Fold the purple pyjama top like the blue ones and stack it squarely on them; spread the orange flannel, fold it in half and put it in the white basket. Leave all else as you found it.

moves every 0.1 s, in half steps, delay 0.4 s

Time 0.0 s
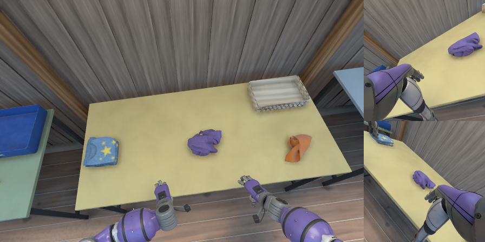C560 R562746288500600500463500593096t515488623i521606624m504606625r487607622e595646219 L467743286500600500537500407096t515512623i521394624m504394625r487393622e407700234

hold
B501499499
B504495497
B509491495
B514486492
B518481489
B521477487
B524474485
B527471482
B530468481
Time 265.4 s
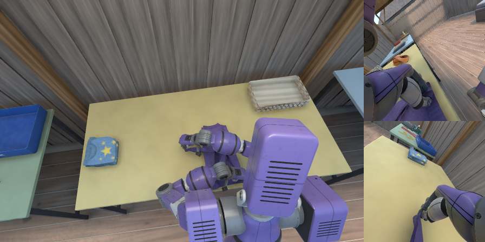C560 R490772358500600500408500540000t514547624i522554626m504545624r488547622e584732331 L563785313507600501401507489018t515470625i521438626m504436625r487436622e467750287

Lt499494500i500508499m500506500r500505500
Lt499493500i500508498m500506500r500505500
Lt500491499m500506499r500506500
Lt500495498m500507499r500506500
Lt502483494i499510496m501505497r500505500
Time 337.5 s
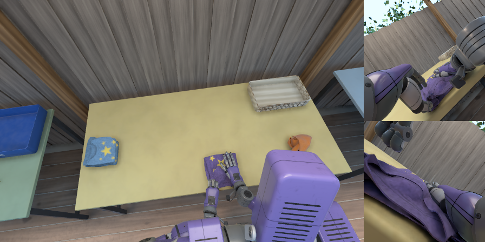C560 R552800331490587549483450585029t556604574i527644594m504653602r483645597e625762246 L527779301510581558487559421038t515480624i521427625m504427625r487426621e448739230

R500504492i500499502 L500498497
Rt501500500
L500500500501500501500
Ri501497503
Ri501498502
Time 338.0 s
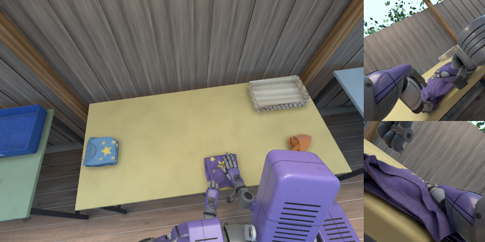C560 R553799329490587549484450585030t555603575i526643597m504654602r483645597e626762245 L527778300510580559487560421038t515480624i521427625m504427625r487426621e448739230

Ri501497503
Rt499500500
B497500500
B487500500
R501504496t501500500 B475500500
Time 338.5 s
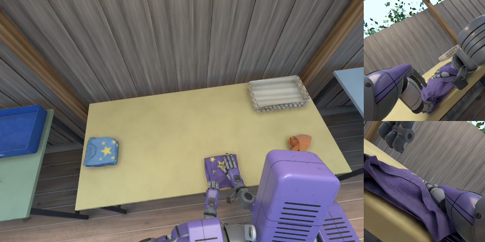C560 R553799328490587549484450585030t556604574i527644597m504654602r483645597e626762244 L527778300510580559487560421038t515480624i521427625m504427625r487426621e448739229

L502498493 B471500500
B479500500
hold
Rt501499500i500498502
hold
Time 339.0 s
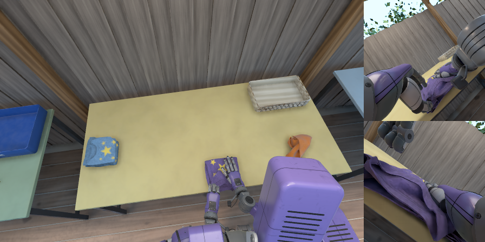C560 R553800321490587549484450585029t555604574i527643597m504654602r483645597e626762239 L528778293510580559487560421038t515480624i521427625m504427625r487426621e449739224

Rt500500501
hold
hold
Ri499499501
R500504500499500499500
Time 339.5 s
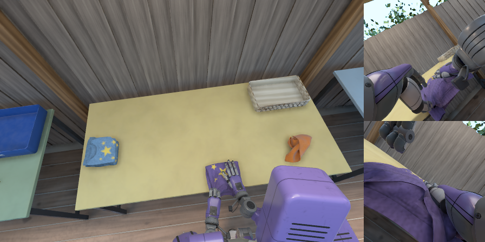C560 R554800318490587549483450585030t556604574i527643597m504654602r483645597e627762234 L528778290510580559487560421038t515480624i521427625m504427625r487426621e449739219

hold
hold
R500500500500500500500t499500501i500499502
hold
hold
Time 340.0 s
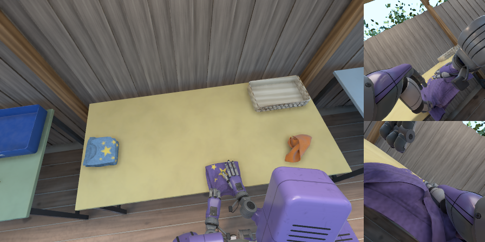C560 R554800317490587549483450585030t556604574i527643597m504654602r483645597e627762234 L528778289510580559487560421038t515480624i521427625m504427625r487426621e449739219

Rt501500500
hold
R500496500t499500500 L501500499501500499500t500506500i500493500m500494500r500494500
R501484499501500499500t497501500 L500500494504502499500t500512500i500488500m500488500r500488500
R503474497504500499500t496501500 L500502492506504500500t500517500i500483500m500484500r500485500
R501470496506500500500t496502500 L502502490507502499500t500518500i500482500m500482500r500483500
R504470487507498502500t501500500i501499500 L502502490509502497500t500515500i500486500m500486500r500486500
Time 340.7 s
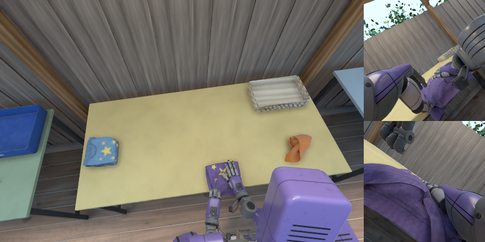C560 R554799317489586549483450585030t557603574i526644597m504654602r483645597e627761234 L528778289510580560487560421038t515480624i521427625m504426625r487426621e449739219

R512472469514492503500t503499500i500501499 L500506492510502499500m500491500r500490500
R516474456518488505500i500501498 L502508493511504497500
R516476454517486506500t499500500e553474471 L503508492511504497500
R516476454517486506500t501500500 L502508490511502497500
R518476455518486505500 L503510492511502497500
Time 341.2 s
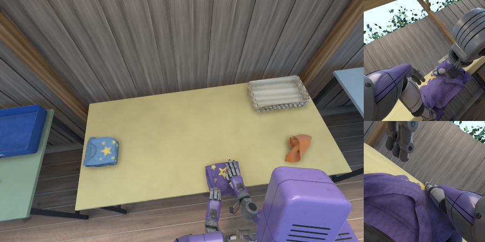C560 R555792315488584553482445582028t554605575i527642599m504654602r483645597e631760230 L529778287512576564486566426085t515503624i521403625m504404625r487404622e449738217

R518482455518486505500t501500500 L502510493511502497500
R516492454517488506500 L500508492511502497500
R516498454515490507500 L502508490511502497500
R515500455515492507500t501500500 L503510492511502497500
R515500455515490507500 L502510493510502499500
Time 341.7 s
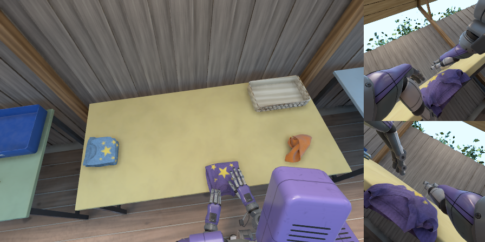C560 R559785303477573565475432569030t556604574i527643597m504654602r483645597e644752222 L529780285516568572486574434089t515505624i521402625m504401625r487401622e450739216

R515500455515490507500t499500500 L502510493510502499500
R513500465511494506500t497501500 L502508493509502497500
R507498485506498503500
R501500496t496502500
Rt501500500
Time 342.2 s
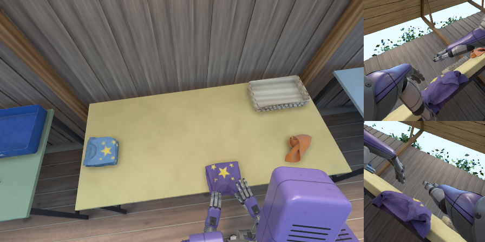C560 R562783292467562571474422557030t557603574i527643597m504654602r483645597e651747220 L530782283518560578486580441089t515505624i521402625m504401625r487401622e451741215

hold
Rt505497501i500499502m500499500
Rt518483510i498491510m500494506r500498502
Rt522454529i496478520m500481515r502489510
Rt502426544i495470523m500467520r504476519
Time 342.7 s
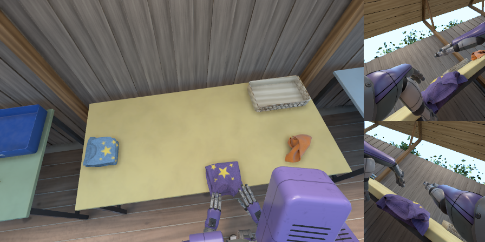C560 R564783287464557574475418551029t554604574i527643597m504654602r483645597e653745220 L530783283520557580487582444089t515505624i521402625m504401625r487401622e452741215

Rt461409542i496472518m500467516r504469520
Rt445427524i498482509m500475509r503479512
Rt454458507m500484503r502484507
Rt478478497
Rt492490497
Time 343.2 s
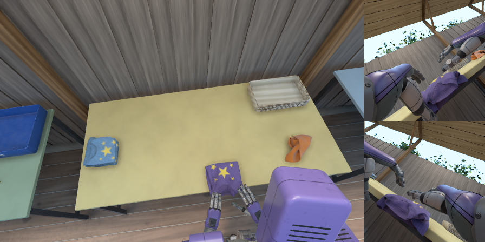C560 R564783287464557574475418551058t573550610i522619618m504628620r485629611e653745220 L530783283520557580487582444089t515505624i521402625m504401625r487401622e452741215

R501504501504496501500t494498499i500501500r500494500 L501504501503496500500t500503500i500496500m500496500r500496500
R504510504510492504500t495507502i500498501m500498501 L501514504510490499500
R510516507514490509500t496502501i500499500m500496500 L503520509517484497500m500497500r500497500
R510518507515488510500t499500500 L503522509518484496500
R505516511517486509500 L503520511520482498500
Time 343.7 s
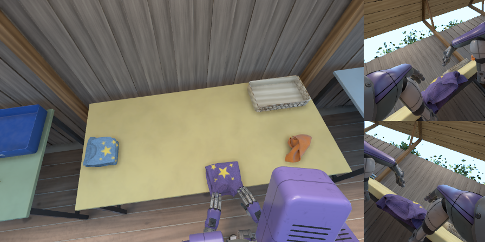C560 R564783287463557574475418551096t519489623i521603625m504607625r488607622e653745220 L530783283519557580487582445089t515505624i521402625m504401625r487401622e452741215

R498512518515484510500 L503516517521478499500
R494510523517482512500 L502514523520478500500
R492510527517482512500 L502512523520476500500
R492508524511486509500 L501510521516482499500
R491504520506492506500 L500504520
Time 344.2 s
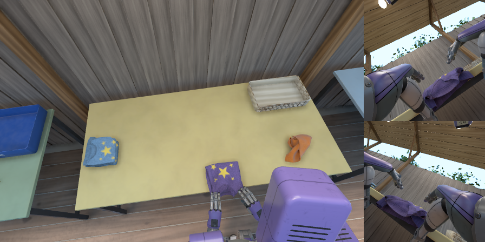C560 R565786290451543576476410536094t515491624i521598626m505603625r488603621e654746228 L530788286508543590496590458096t515508624i521398625m504398625r487397622e462750215

R490500515 L498500518500498500500
R488498514 L497500517
R491500514 L498500518
R491500514 L498500518
R491500514 L500500517
